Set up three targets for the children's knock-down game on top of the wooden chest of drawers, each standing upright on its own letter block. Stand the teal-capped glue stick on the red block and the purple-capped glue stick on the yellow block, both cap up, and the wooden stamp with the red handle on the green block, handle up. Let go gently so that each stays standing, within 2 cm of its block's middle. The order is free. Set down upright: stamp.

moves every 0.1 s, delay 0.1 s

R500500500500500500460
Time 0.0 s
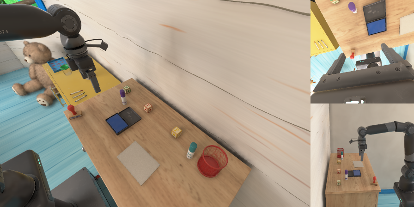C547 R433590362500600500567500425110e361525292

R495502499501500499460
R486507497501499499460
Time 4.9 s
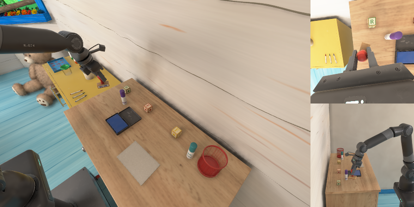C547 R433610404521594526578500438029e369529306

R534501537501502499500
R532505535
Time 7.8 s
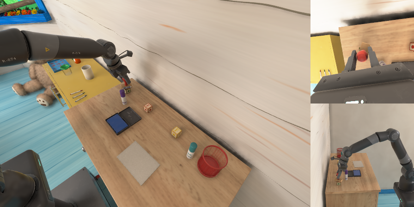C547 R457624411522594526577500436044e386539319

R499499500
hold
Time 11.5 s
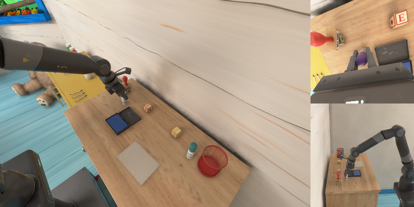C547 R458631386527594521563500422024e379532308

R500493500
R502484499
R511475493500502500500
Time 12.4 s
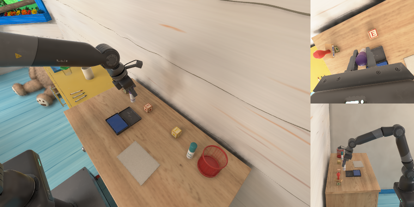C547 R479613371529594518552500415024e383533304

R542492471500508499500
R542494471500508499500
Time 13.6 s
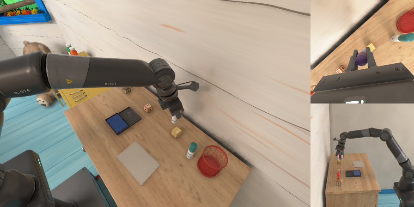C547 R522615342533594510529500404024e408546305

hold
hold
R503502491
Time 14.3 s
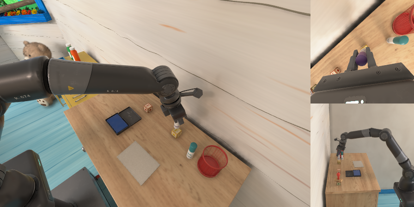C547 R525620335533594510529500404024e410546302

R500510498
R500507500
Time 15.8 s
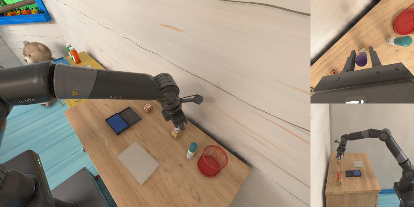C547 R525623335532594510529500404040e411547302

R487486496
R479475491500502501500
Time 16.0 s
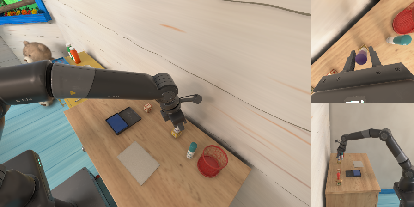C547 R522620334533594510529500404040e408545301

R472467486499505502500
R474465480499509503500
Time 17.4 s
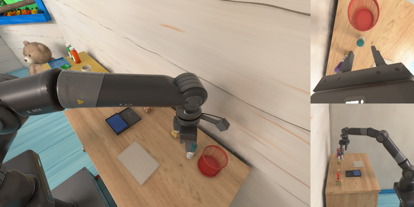C547 R528613309517599497480500402054e418552300

hold
R496492496499498495500
R492488491498496490500
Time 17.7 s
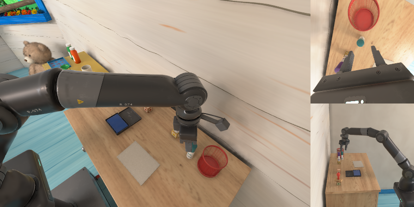C547 R527612309520598496482500402054e416551299

R495495490498496488500
R501508492499496490500
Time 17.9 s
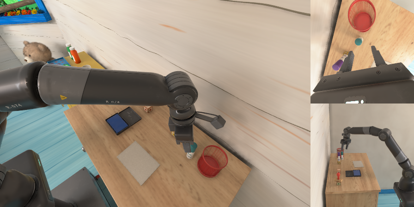C547 R526611307529596495485500401054e410545298

R502508496499497494500
hold
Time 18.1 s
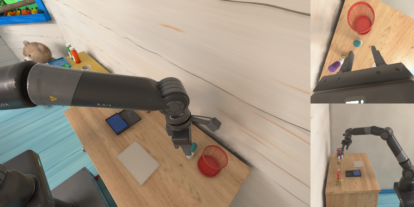C547 R527613305533594495487500401054e408544298

hold
hold
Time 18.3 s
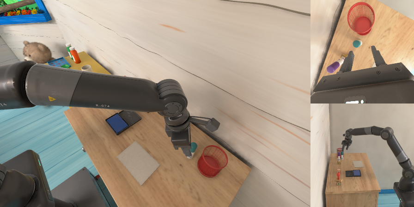C547 R527613306534594495487500401054e408544298

hold
R503502505501504504500
R506505510502509509500
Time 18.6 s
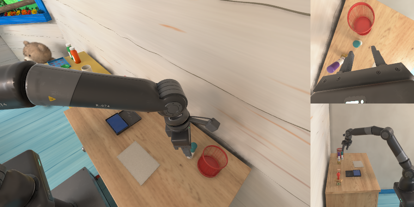C547 R527613306532595495485500401054e409545299

R508512510502511511500
R508518506502510511500
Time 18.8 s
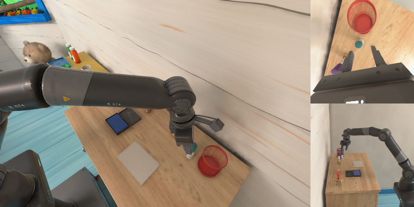C547 R529615309523597494477500403054e415550301

R511529501502506507500
R514537498501502502490
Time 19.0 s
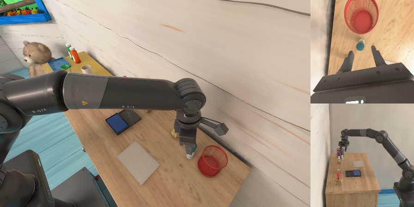C547 R531621309517598495472500404054e421556301

R511530497
R506518498500500500466
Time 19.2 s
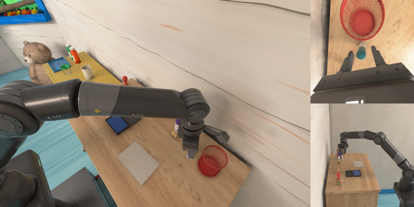C547 R534629308517598495471500404054e424559301

R503508498
R502504499
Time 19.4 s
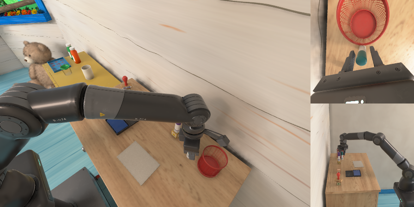C547 R534631308516599495471500404037e425560301

hold
hold
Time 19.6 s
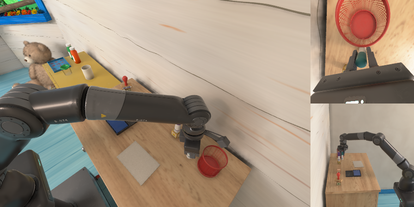C547 R535631308517598495471500404024e425560301

hold
hold
R500500500500500500495
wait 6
R500491500
R499480501500499500500
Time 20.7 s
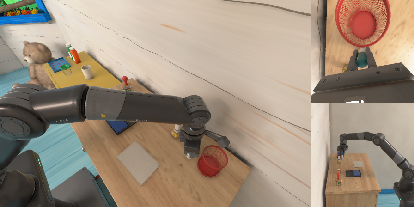C547 R535631308516599495471500404024e425560301

R497465503500495500500
R495454507500492500500
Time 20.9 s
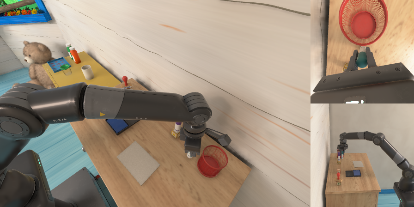C547 R534625308517599495473500404024e424559301

R491448513500490500500
R487451520500488500500
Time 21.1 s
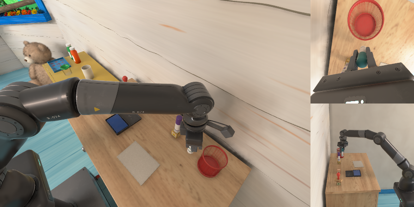C547 R533614310517598496480500402024e422557300

R481455527500487500500
R477462533500486500500
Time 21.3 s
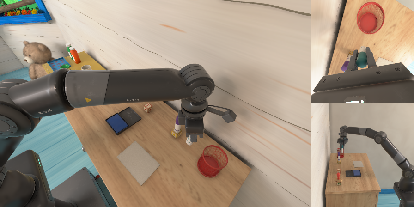C547 R530604315518598498489500401024e419554301

R474469538500485500500
R471477541500484500500
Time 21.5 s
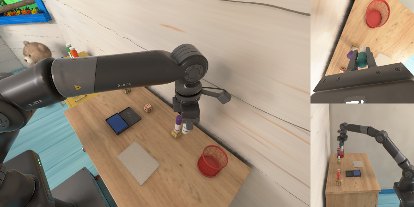C547 R524596323518598500500500400024e415551303

R469486543500483500500
R468493545500483501500
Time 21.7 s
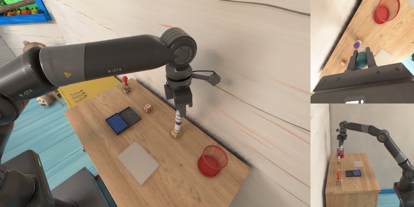C547 R516591335518598503516500401024e410547305

R468503545500484501500
R468511545500485500500
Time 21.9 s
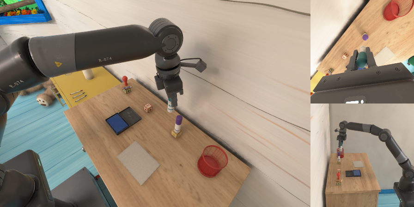C547 R511591342517598504525500403024e406545307

R469520542500486500500
R472527539500486500500
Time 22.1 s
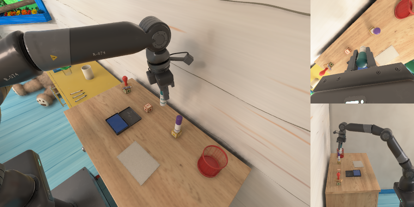C547 R504594352517598506536499407024e402543308

R476535533500487501500
R479539529501489500500
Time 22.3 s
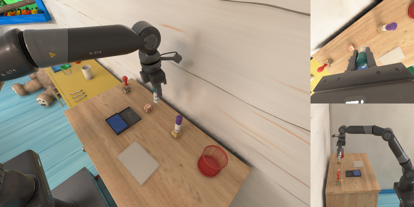C547 R498601360516598507545499411024e399542310

R485536521501492500500
R489528514500495500500
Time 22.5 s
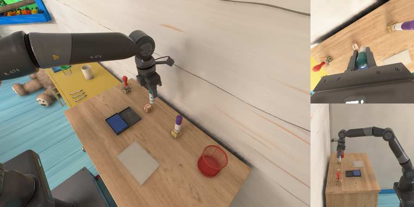C547 R494610366515598509552500414024e399542311

R495516506
hold
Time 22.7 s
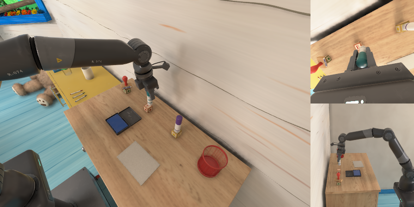C547 R492615368515598509554500416024e399542312

hold
hold
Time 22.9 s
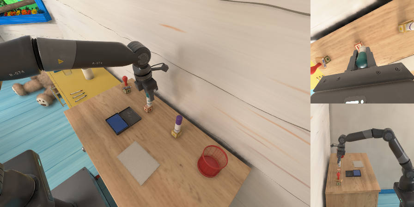C547 R492616368515598509554500416024e399542312

hold
R496503506
R493507512
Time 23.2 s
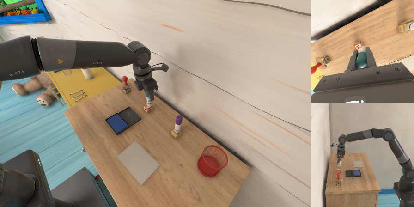C547 R492616369515598509554500416024e398542312

R493511511
R496513506
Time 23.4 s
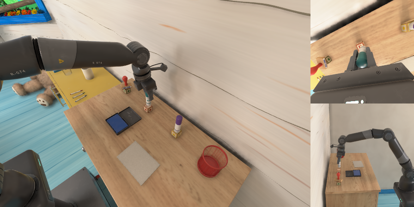C547 R491618372515598509554500416024e398542313

R499511502
R499508501
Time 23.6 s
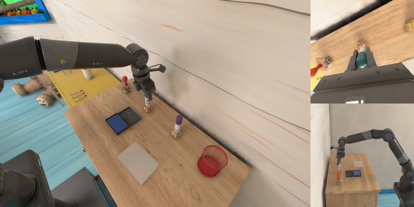C547 R490621373515598509554500416024e399543314

R500505500
R500504500
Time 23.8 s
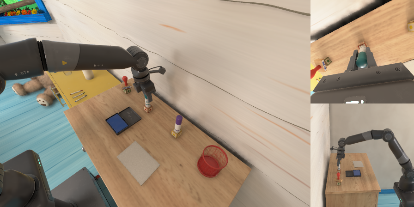C547 R490622373515598509554500416024e399543314

hold
hold
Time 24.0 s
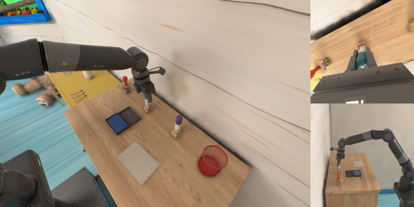C547 R490622373515598509554500416024e399543314

R500502500500500500516
hold
hold
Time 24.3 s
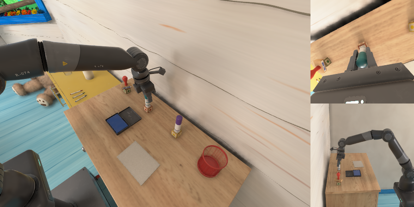C547 R490623373515598509554500416026e399543314

hold
hold
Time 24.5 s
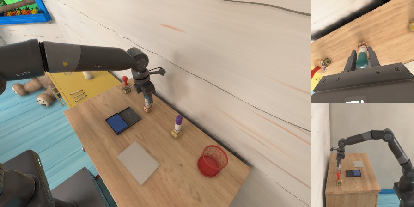C547 R490623373515598509554500416040e399543314

hold
R498494498500500500524
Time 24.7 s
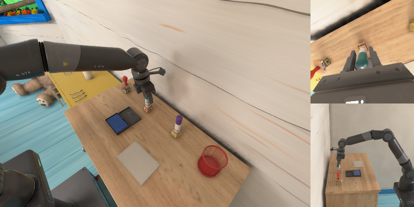C547 R490623373515598509554500416040e399543314

R494484495
R489472492
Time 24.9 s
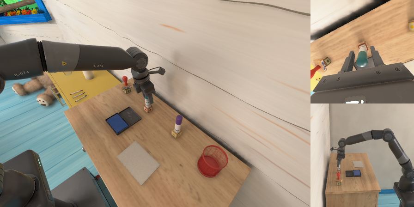C547 R489620372515598509554500416058e397542313

R484462489
R479458487
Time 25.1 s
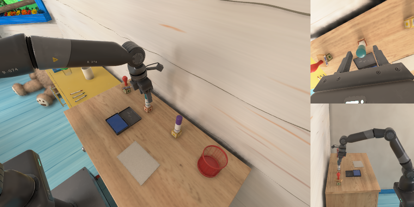C547 R485612370515598510554500416064e393539310

R476458485
R478463485
